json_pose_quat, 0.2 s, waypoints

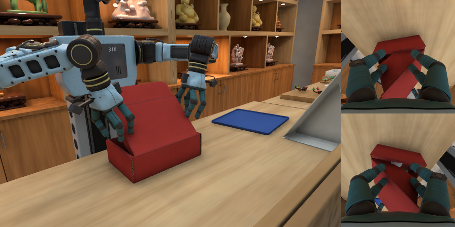R 469 -128 128, -6 27 -96, -97 -22 -1, 50, tips 18 -33 131, 19 33 131, -19 36 131, -19 -33 130. L 467 130 129, -4 -28 -96, 98 -20 1, 50, tips 18 33 131, 19 -33 131, -19 -33 131, -19 32 131. Base. Camera 1019 -364 342, -76 58 -28, 61 79 -4
{"right": {"position": [0.469, -0.128, 0.128], "rotation": [0.090, -0.774, 0.617, 0.107], "gripper": 0.050, "thumb": [0.018, -0.033, 0.131], "index": [0.019, 0.033, 0.131], "middle": [-0.019, 0.036, 0.131], "ring": [-0.019, -0.033, 0.130]}, "left": {"position": [0.467, 0.130, 0.129], "rotation": [0.094, 0.767, 0.626, -0.106], "gripper": 0.050, "thumb": [0.018, 0.033, 0.131], "index": [0.019, -0.033, 0.131], "middle": [-0.019, -0.033, 0.131], "ring": [-0.019, 0.032, 0.131]}, "base": [0.000, 0.000, 0.000]}

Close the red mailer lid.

{"right": {"position": [0.469, -0.128, 0.127], "rotation": [0.088, -0.774, 0.618, 0.109], "middle": [-0.019, 0.031, 0.131], "ring": [-0.019, -0.031, 0.131]}, "left": {"position": [0.467, 0.130, 0.127], "rotation": [0.090, 0.767, 0.626, -0.107], "gripper": 0.051, "index": [0.019, -0.034, 0.131], "ring": [-0.019, 0.029, 0.132]}}
